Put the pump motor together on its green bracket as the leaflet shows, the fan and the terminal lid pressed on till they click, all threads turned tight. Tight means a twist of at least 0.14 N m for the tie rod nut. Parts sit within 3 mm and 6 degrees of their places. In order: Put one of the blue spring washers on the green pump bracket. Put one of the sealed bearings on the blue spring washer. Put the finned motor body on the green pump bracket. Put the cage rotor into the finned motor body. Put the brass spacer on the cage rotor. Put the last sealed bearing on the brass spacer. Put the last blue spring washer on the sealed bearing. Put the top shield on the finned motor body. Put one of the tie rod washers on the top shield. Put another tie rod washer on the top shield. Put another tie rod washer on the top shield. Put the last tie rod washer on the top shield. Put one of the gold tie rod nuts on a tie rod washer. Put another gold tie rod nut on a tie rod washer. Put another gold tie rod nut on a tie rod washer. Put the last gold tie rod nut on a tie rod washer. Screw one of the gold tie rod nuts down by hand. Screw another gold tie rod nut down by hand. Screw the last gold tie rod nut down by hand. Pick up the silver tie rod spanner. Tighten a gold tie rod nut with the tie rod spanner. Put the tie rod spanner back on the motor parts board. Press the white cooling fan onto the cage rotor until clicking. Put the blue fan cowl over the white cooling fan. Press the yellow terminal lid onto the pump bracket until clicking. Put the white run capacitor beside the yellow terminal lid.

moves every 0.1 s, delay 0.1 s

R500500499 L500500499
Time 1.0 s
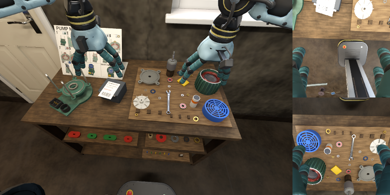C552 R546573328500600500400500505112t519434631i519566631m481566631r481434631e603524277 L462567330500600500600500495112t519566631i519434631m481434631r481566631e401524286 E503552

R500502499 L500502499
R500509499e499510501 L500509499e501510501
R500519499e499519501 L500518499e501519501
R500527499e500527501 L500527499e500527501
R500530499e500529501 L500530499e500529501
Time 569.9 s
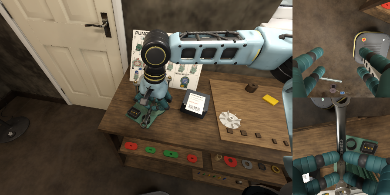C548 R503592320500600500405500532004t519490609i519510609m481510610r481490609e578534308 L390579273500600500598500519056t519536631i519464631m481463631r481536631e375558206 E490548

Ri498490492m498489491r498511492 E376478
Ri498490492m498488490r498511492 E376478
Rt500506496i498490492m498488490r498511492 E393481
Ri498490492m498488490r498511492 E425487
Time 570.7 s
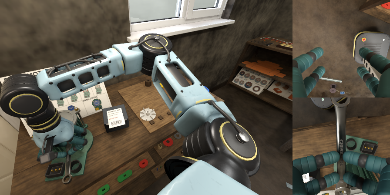C541 R441595297500600500408500460004t519490609i519510609m481510609r481490609e505537339 L390582186500600500560500580056t519536631i519464631m481463631r481536631e424561127 E447541

Ri498490492m498488490r498511492
Ri498490492m498488490r498511492
Ri498490492m498488490r498511492
R502498501i498490492m498488490r498511492
R502495502i498490492m498488490r498511492
R506495506i498490492m498488490r498511492
R512499513i498490492m498488490r498511492
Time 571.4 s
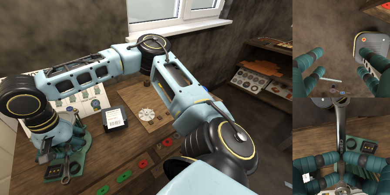C541 R440595297500600500409500459004t519490609i519510609m481510609r481490609e504537339 L390582185500600500559500581056t519536631i519464631m481463631r481536631e425561126 E447541

R521504523i498490492m498488490r498511492
R530510533500499500500i498490492m498488490r498511492
R537514542i498490492m498488490r498511492e548511516
R542518548500498500500i498490492m498488490r498511492e556513514
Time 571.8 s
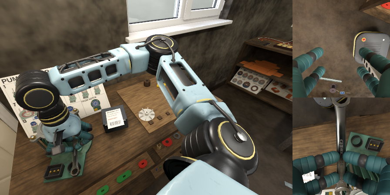C541 R445595303500600500409500459004t519490609i519510609m481510609r481490609e511538342 L390582185500600500559500581056t519536631i519464631m481463631r481536631e425561126 E447541

R545519551i498490492m498488490r498511492
R547520553501498499500i498490492m498488489r498511492
R548520554501498499500i498490492m498488489r498511492
R548521554i498490492m498488489r498511492
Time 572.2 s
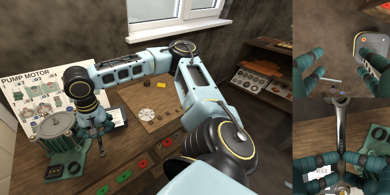C541 R458601318499600499410499457004t519490609i519510609m481510609r481490609e530543346 L390582185500600500559500581056t519536631i519464631m481463631r481536631e425561126 E447541

R548521554500498499500i498490492m498488490r498511492
R548521554i498490492m498488490r498511492
R548521554501498499500i498490492m498488490r498511492
R548520554501498499500i498490492m498488490r498511492
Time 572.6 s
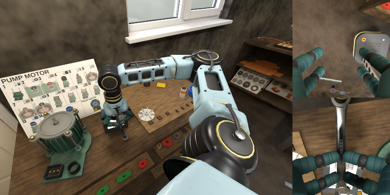C541 R473608336499600499411499455004t519490609i519510609m481510609r481490609e549550345 L390582185500600500559500581056t519536631i519464631m481463631r481536631e425561126 E447541

R548520554501498499500i498490492m498488490r498511492
R548520555i498490492m498488489r498511491
R548521555501498499500i498490492m498488489r498511491
R548520555i498490492m498488489r498511491
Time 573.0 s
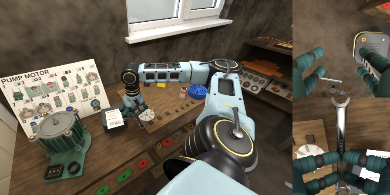C541 R487614353500600499412499453004t519490609i519510609m481510609r481490609e562555340 L390582185500600500559500581056t519536631i519464631m481463631r481536631e425561126 E447541

R549520555501498499500i498490492m498488490r498511492
R548520555501498500500i498490492m498488490r498511492
R548520554i498490492m498488489r498511491
R548520554501498500500i498490492m498488489r498511491
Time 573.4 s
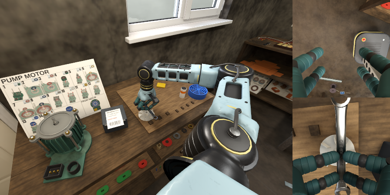C541 R502621371500600499413499451004t519490609i519510609m481510609r481490609e569557336 L390582185500600500559500581056t519536631i519464631m481463631r481536631e424561126 E447541

R548520554i498490492m498488489r498511491
R547520554i498490492m498488489r498511491
R543519550502498499500i498490492m498488489r498511491
R538519544i498490493m498488490r498511492
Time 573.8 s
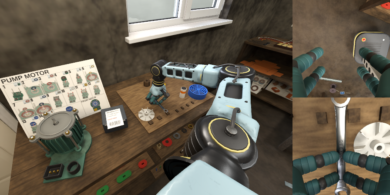C541 R516628388499600498414499450004t519490609i519510609m481510609r481490609e570557335 L390582185500600500559500581056t519536631i519464631m481463631r481536631e424561126 E447541

R529519533i498490493m498488490r498511492
R519521522i498490493m498488490r498511492
R511519512i498490492m498488489r498511491
R505512506501500500500i498491492m498488489r498511491
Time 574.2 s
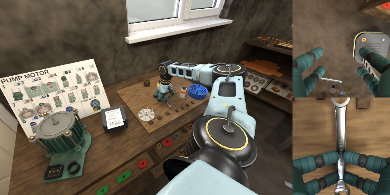C541 R527634400500600499414499448004t519490609i519510609m481510609r481489609e566557338 L390582185500600500559500581056t519536631i519464631m481463631r481536631e424561125 E447541

Ri498491493m498489490r498511491
Ri498491493m498489490r498511491
R500500499i498491493m498489490r498511491
Ri498491493m498489490r498511491
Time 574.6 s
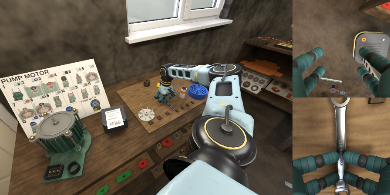C541 R528638401500600500414500448004t519490609i519510609m481510609r481489609e564558339 L390582185500600500559500581056t519536631i519464631m481463631r481536631e424561125 E447541

Ri498491493m498489490r498511491
Ri498491493m498489490r498511491
Ri498491493m498489490r498511491
R499499499i498491493m498489490r498511491
R499498498i498491493m498489490r498511491
Ri498491493m498489490r498511491
Ri498491493m498489490r498511491
R500499499i498491493m498489490r498511491
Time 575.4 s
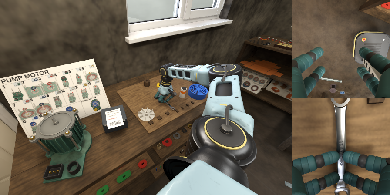C541 R527638401500600500414500448004t519490609i519510609m481510609r481489609e564558339 L390582185500600500559500581056t519536631i519464631m481463631r481536631e424561125 E447541

Ri498491493m498489490r498512491
Ri498491493m498489490r498512491
Ri498491493m498489490r498512491
R501502499i498491493m498489490r498511491
R501505500i498491493m498489490r498512491
R501508500i498491493m498489490r498512491
R501508500i498491493m498489490r498512490
R501506499i498491493m498489490r498512490
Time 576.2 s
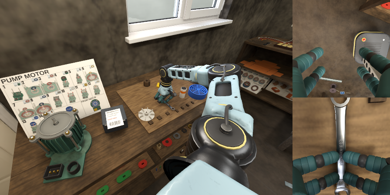C541 R527639401500600500414500448004t519490609i519510609m481510609r481490609e564558339 L390582185500600500559500581056t519536631i519464631m481463631r481536631e424561125 E447541

Ri498491493m498489490r498512490
R501500499501499500500i498491493m498489490r498512490
Ri498491493m498489490r498511491
Ri498491493m498489490r498511490
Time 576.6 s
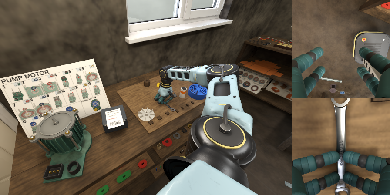C541 R528641401500600500414500448004t519490609i519510609m481510609r481490609e563558339 L390582185500600500559500581056t519536631i519464631m481463631r481536631e424561126 E447541

Ri498491493m498489490r498512490
Rt500505497i498493495m498491493r498509493
Rt500502499i499498499m499497498r499503498
Rt500499500i500501500m500501500r500499500
Rt500496500i500503500m500503500r500496500
Rt500494500i500506500m500506500r500494500
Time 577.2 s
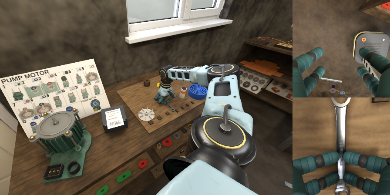C541 R528641401500600500415500448004t519490609i519510609m481510609r481489609e563558339 L390582185500600500559500581056t519536631i519464631m481463631r481536631e424561126 E447541

Rt500494500i500506500m500506500r500494500
hold
hold
hold
hold
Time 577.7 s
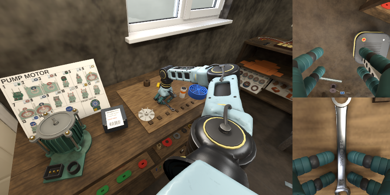C541 R528641401500600500415500448017t519483609i519517609m481517609r481483609e563558339 L390582185500600500559500581056t519536631i519464631m481463631r481536631e424561126 E447541

R500486499
R500475499
R500475499
hold
hold
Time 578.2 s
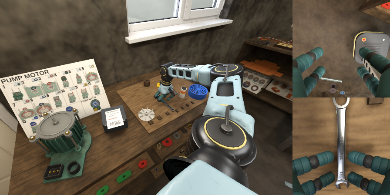C541 R528636401500600501415500448018t519483609i519517609m481517609r481483609e565558338 L390582185500600500559500581056t519536631i519464631m481463631r481536631e424561125 E447541

hold
hold
hold
Rt500500501i500501501
Rt500494508i500506508m500506508r500495508
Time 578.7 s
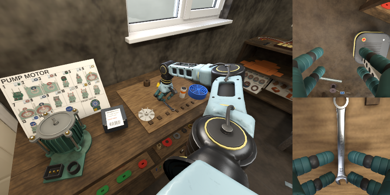C541 R528634401500600500415500448018t519483609i519517609m481517609r481483609e565557338 L390582185500600500559500581056t519536631i519464631m481463631r481536631e424561125 E447541

Rt500480518i500521519m500520519r500480519
Rt500464520i500538521m500538521r500463521
Rt500461513i500538515m500538515r500462515
Ri500530505m500531505r500469505
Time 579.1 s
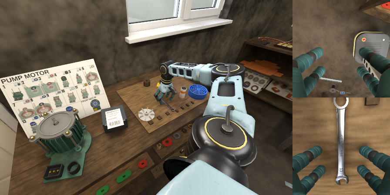C541 R528634401500600500415500448073t519455630i519543630m481543630r481457630e565557338 L390582185500600500559500581056t519536631i519464631m481463631r481536631e424561125 E447541

Rt500486500
hold
Rm500502499r500498499
Rt500506500i500495500m500494500r500505500
R499498498t500512500i500489500m500488500r500512500
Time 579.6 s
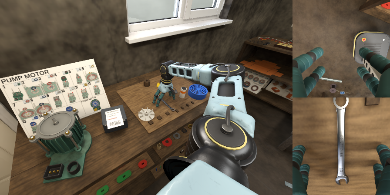C541 R528634401500600500415500448112t519434631i519565631m481566632r481434632e565557338 L390582185500600500559500581056t519536631i519464631m481463631r481536631e424561126 E447541

R497496496499500500500i500489500m500489500
R495494493t500510499i500490499m500490499r500510499
R494493491498500499500t500510499i500490499m500490499r500509499
R492493490498500499500t500511500i500489500m500490500r500510500
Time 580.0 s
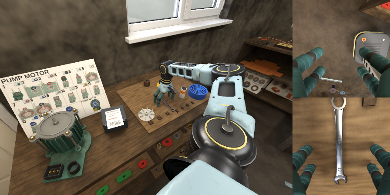C541 R527633400500600500415500448091t519447631i519554632m481553632r481446632e566557338 L390582185500600500559500581056t519536631i519464631m481463631r481536631e424561125 E447541

R491492489498500498500t500512500i500488500m500488500r500511500
R490492487497499498500t500512500i500488500m500488500r500511500
R488491485497499498500t500512500i500489500m500489500r500511500
R488491484497499499500t500512500i500488500m500488500r500511500
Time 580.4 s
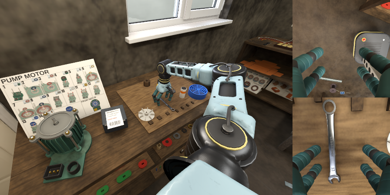C541 R524631397502600498415500448063t519462631i519540631m481540631r481458631e566557338 L390582185500600500559500581056t519536631i519464631m481463631r481536631e424561125 E447541

R487491484497500499500t500512500i500488500m500488500r500512500
R487491484497500498500t500505500i500489500m500489500r500512500
R487491483496500498500t500504500i500494500m500494500r500506500
R487492483496499498500t500501500i500499500m500499500
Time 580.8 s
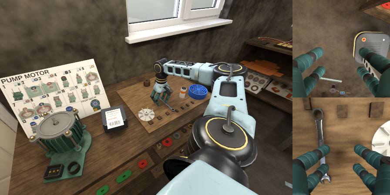C541 R520629392504600495415500447036t519475631i519527631m481527631r481472632e566557338 L390582185500600500559500581056t519536631i519464631m481463631r481536631e424561126 E447541

R487492483496499498500t500506499i500494498m500493498r500507498
R487492484497499498500t500501500i500498500m500498500r500503500
R487492483497499498500m500499500r500502500
R486492483497500498500
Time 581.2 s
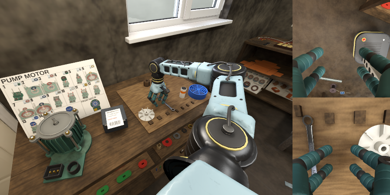C541 R516626387506599491416500446027t519479631i519522631m481522631r481477631e565557338 L390582185500600500559500581056t519536631i519464631m481463631r481536631e424561126 E447541

R486493483496500498500
R486493484496500498500
R487493483496499498500
R487493483
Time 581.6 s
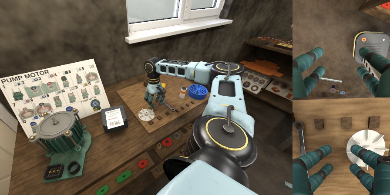C541 R511624382509599487416500446030t519477631i519523631m481523631r481477631e564556339 L390582185500600500559500581056t519536631i519464631m481463631r481536631e424561126 E447541

R487492483497499498500
R487492483497500498500
R487493484496500498500
R488494485
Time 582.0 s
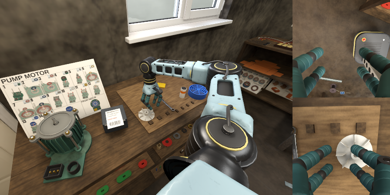C541 R507622376511598484416501445030t519477631i519523631m481523631r481477631e562556340 L390582185500600500559500581056t519536631i519464631m481463631r481536631e424561126 E447541

R489494486497499499500
R491494487497499499500
R492495489
R495497492498500499500
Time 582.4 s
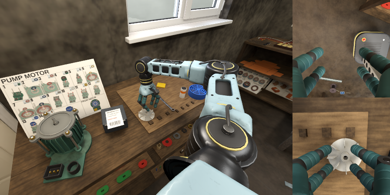C541 R504620372512598482416500445030t519477631i519523631m481523631r481477631e560556341 L390582185500600500559500581056t519536631i519464631m481463631r481536631e424561126 E447541

hold
hold
R500499499
hold
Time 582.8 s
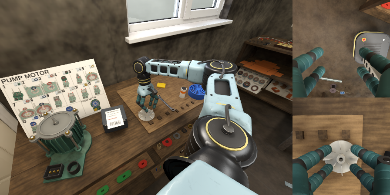C541 R502619370513597480417500445030t519477631i519523631m481523631r481477631e559556341 L390582185500600500559500581056t519536631i519464631m481463631r481536631e425561126 E447541

hold
R500510500
R501522501
R501531501
R501533501501500501500
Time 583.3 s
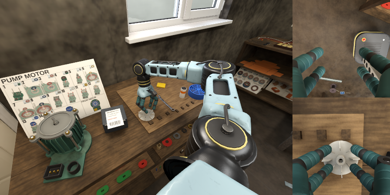C541 R502623370514597479416500445030t519477631i519523631m481523631r481477631e559556342 L390582185500600500559500581056t519536631i519464631m481463631r481536631e424561126 E447541

R500528500
R501520500
R501511499
R501505499
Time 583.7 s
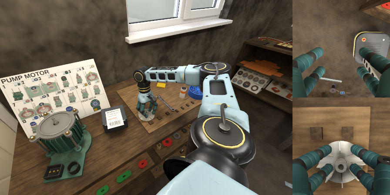C541 R502631371513597480417500445030t519477631i519523631m481523631r481477631e557558342 L390582185500600500559500581056t519536631i519464631m481463631r481536631e425561125 E447541

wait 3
Rr500499500
Rt500505500i500494500m500496500r500505500
hold
Rt500505500i500494500m500496500r500505500
